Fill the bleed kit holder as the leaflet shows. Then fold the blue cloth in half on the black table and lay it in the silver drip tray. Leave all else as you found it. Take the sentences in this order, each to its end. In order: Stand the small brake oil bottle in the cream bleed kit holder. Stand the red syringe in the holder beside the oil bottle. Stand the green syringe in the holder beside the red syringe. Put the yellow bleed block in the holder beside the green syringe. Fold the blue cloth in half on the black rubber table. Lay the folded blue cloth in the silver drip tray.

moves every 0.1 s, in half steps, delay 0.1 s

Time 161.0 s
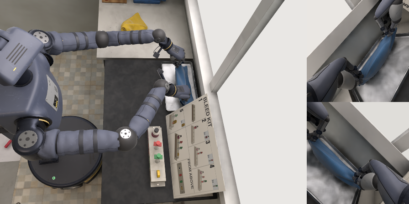C563 R574773393522598502594479526000t515546623i524549625m502548626r490542556l478542551e502719315 L570773445521598500408520533000t515461625i525451625m504453625r490457556l478458551e462750461

R530456503503500483500 L531454501501500484500
R532456502502500481500 L532454502501500484500
R532456502502500481500 L530456503502500481500
R532458502502500481500 L530456503501500479500
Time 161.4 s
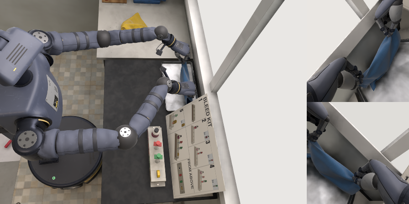C563 R581763393534594504591466525000t515546623i524549625m502548626r490542556l478542551e502717316 L578763445533594500411531533000t515461625i525451625m504453625r490457556l478458551e465747460

R529462502502500481500 L529458502502500481500
R529464502502500481500e497488508 L529462502502500481500
R532462498500500482500 L532458502502500481500
R534472497499502489500 L532464502500500487500
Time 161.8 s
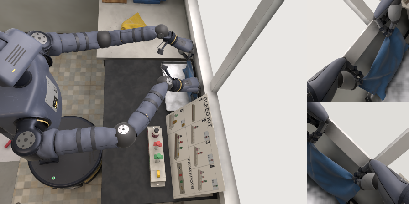C563 R586753395548587505584452525000t516545624i524549625m503545626r490542556l478542551e501715317 L583754446547588502417544534000t516463626i525452625m505459624r490457556l478458551e467747458

R535486494500502496500 L532480502500500491500
R533496491499500498500 L530492499
Rr500501500 Lm500491504
R527500492m500501498 L522500500m499490506
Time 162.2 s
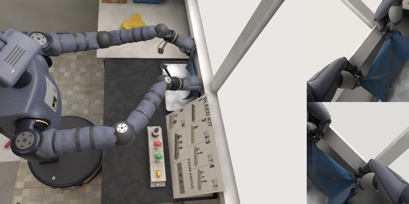C563 R588751395553585505582448525000t517547623i525551626m506535620r490543556l478542551e501715318 L585751446553585502420549534000t516459624i525450626m505471615r490458554l478458551e467747458

hold
R524502491t501512495m498508504
hold
R523504492 L522502505
